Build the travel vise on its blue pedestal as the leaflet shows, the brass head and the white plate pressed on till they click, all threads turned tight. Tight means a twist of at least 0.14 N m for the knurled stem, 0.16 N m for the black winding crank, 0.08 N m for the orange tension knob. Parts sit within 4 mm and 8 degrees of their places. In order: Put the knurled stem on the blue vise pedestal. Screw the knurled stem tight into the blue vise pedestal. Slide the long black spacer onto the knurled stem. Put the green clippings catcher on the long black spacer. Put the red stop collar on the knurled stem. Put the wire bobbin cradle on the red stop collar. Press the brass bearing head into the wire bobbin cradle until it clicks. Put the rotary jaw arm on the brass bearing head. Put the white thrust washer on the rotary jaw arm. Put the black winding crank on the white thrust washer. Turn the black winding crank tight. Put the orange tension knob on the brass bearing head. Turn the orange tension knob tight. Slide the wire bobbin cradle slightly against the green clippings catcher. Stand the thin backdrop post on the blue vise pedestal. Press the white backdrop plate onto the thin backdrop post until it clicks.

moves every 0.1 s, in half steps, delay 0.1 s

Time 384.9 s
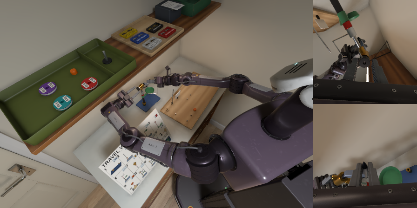C554 R476692442411535530546571553012e609653393 L460687420566500575436447556031e470651314

L516496508
L517496507
L513496502500500500469
hold
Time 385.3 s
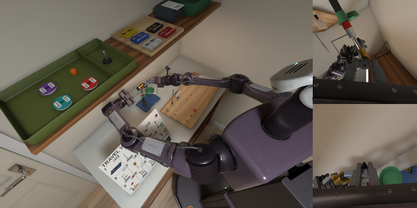C554 R476692442411535530546571553012e609653393 L462687422566500575436447556031e471652314

hold
hold
L505496496502500504500
L507496497517500518500
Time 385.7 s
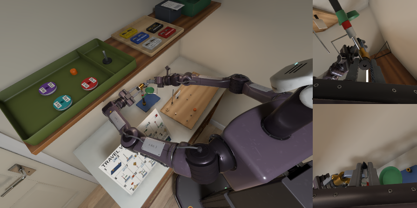C554 R476692441411535530546571553012e609653393 L462687422566500575436447556024e471652314

L505496496531500536500
L505496496545500552500
L505496496555498561500
L507496497559498566500
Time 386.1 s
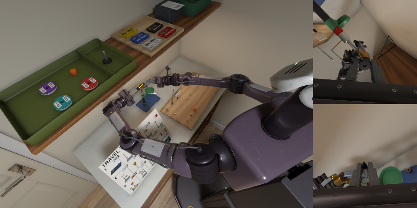C554 R476692442411535530546571553012e609653393 L462687422566500575453422541024e470652311

L507496497561500568500
L507496497559500566500
L507496497559500566500
L507496497559500566500
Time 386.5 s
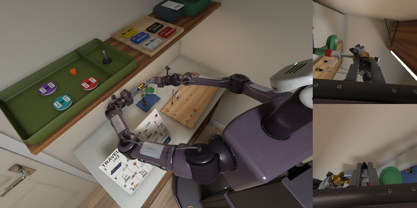C554 R476692442411535530546571553012e609653393 L462687422565500576501400499024e468653307

L507496497559500566500
L507496497557500565500
L507496497551500556510
L507496497531500533507
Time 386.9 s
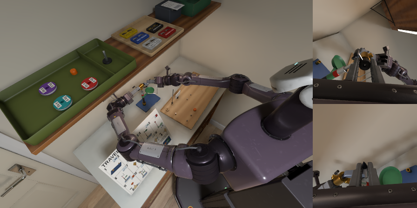C554 R476692442411535530546571553012e609653393 L462687422565500576549424457024e467652306

L507496497509500511500
hold
hold
hold
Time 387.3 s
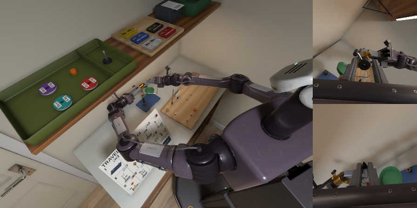C554 R476692441411535530546571553012e609653393 L462686422566500575560439448031e467652306

L501498496
L496498488
L492496483498500496500
L495496487485500483500
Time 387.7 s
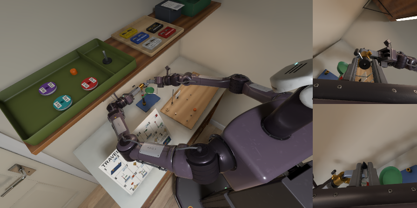C554 R476692442411535530546571553012e609653393 L461687421566500576559438448031e467652305

L499498494469500464500
L504498498454500447500
L506498499443500438500
L504498498443500435500
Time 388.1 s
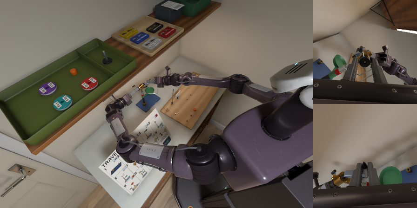C554 R476692441411535530546571553012e609653393 L460687419565499576540415465031e467652304

L504498498448500441500
L505498496469502464500
hold
hold
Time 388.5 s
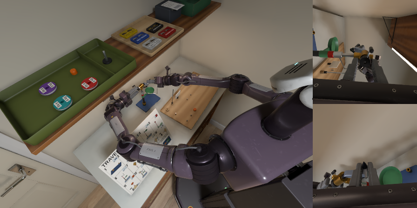C554 R476692441411535530546571553012e609653393 L460687419566499575500400499031e468652306

hold
L513498506499500502500
L517498514
L515498510
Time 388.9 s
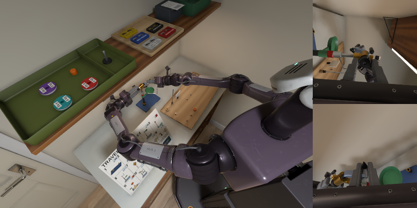C554 R476692441411535530546571553012e609653393 L461687421566500575500400500031e468652306

L509498504500498500469
hold
hold
hold
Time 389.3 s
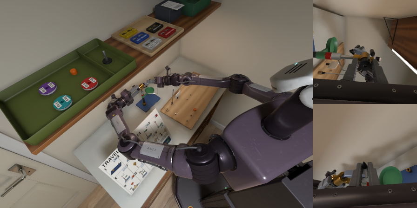C554 R476692441411535530546571553012e609653393 L462687422565500576500400500030e468653307

hold
hold
L505498496502500504500
L505496496515500517500
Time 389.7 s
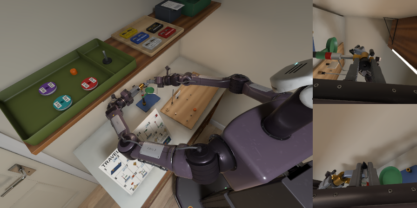C554 R476692442411535530546571553012e609653393 L462687422565500576501400499025e468653307

L505496496528500533500
L505498496541500547500
L504498498550500558500
L505496496552500559500
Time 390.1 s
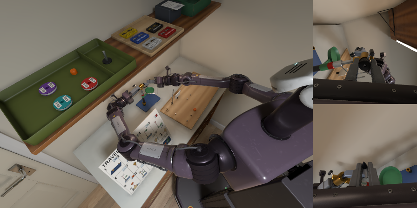C554 R476692441411535530546571553012e609653393 L462687422565500576529408475025e468652306

L507498497546500553510
L506498499526500532506
L504498498509500511500
hold
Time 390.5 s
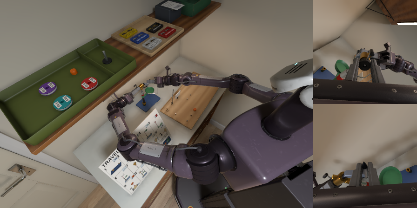C554 R476692442411535530546571553012e608653393 L462687422565500576555431452025e468652306

hold
hold
L505496496
L498496489
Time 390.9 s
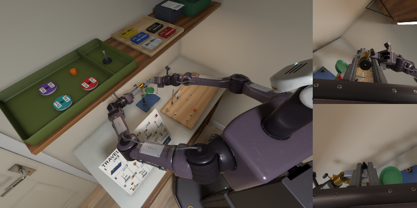C554 R476692442411535530546571553012e609653393 L462687422565499576555431452031e468652306

L491496482497500498500
L493496486482500480500
L502498494463500458500
L506498499447500440500
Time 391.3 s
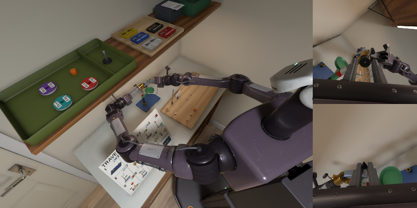C554 R476692441411535530546571553012e609653393 L460687420565500576546421460031e467652305

L506498499436500427500
L504498498432500422500
L504500498432500422500
L504498498432500422500e515496539
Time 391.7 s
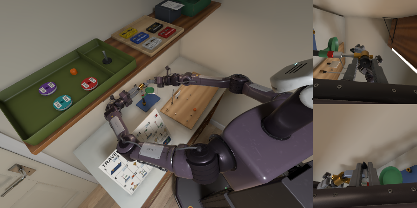C554 R476692441411535530546571553012e609653393 L460687420565500576493400506031e467652306

L507498497430500421500
L507498497430502421500
L508498496432502422500
L508496496434500426500
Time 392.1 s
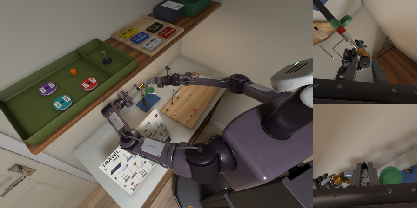C554 R476692441411535530546571553012e608653393 L460687420566500575441438552031e470651312

L508496496440500435500
L506496494465502462500
L508496496489502488500
hold
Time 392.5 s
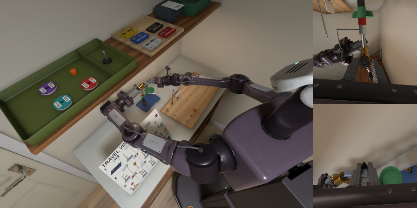C554 R476692441411535530546571553012e609653393 L460688420566501575426486566031e472649318

hold
L513496502502498501500
L519496508
L518496505502498501500
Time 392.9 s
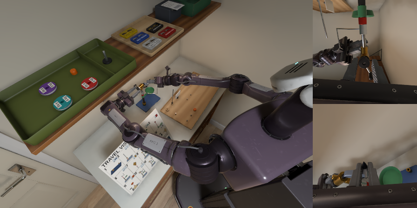C554 R476692441411535530546571553012e609653393 L461687421566500575426486565031e472649318

L513496502502500501469
hold
hold
hold
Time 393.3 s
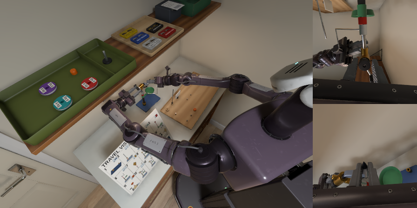C554 R476692441411535530546571553012e608653393 L462687422566500575426486565030e473650319

hold
hold
L508496496503498502500
L508496496514498515500
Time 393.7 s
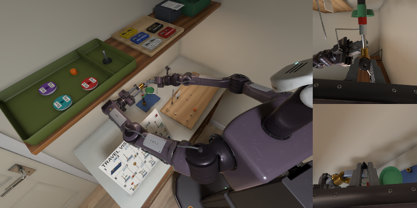C554 R476692442411535530546571553012e608653393 L462687422566500575426485565024e473650319

L507496497526500530500
L505496496537500545500e499502497
L505494496546500553500
L505496496548500554500
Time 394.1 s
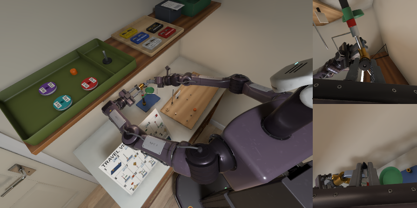C554 R476692442411535531546571553012e609653393 L462687422566500575434453558024e472651316

L505496496544498549500
L505496496528498531500
hold
hold
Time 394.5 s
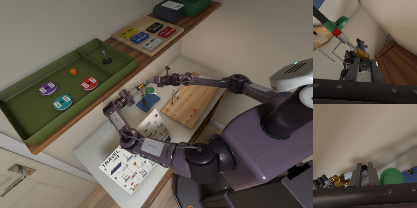C554 R476692442411534531546572553012e608653393 L462687422566500575452423542024e470652312

L507494497504498505500
L507494497509498508500
L507494497512498511500
L507494497513498513500
